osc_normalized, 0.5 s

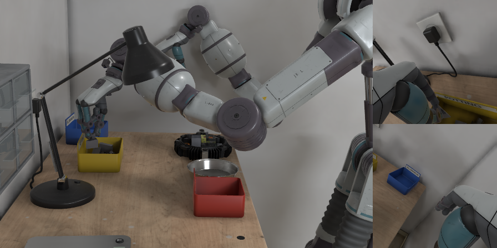R 645 -321 208, 0 0 -100, 99 10 0, 119, tips 21 -14 152, 30 130 154, 6 130 155. L 803 161 115, 0 0 -100, -60 -80 0, 0, tips 22 -45 153, 24 -74 155, 9 -56 79. Base. Camera 396 1662 567, 8 -96 -27, -100 -9 3

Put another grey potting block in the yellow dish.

[0.000, 0.000, 0.000, 0.000, 0.000, 0.000, -1.00, 0.000, 0.000, 0.000, 0.000, 0.000, 0.000, 0.000, 0.000, 0.000, 0.003, -0.002, -0.369, 0.000, 0.000, 0.000, 0.99, -0.004, 0.016, 0.002, -0.004, -0.017, 0.003, 0.000, 0.000, 0.000, 0.000, 0.000, 0.000]
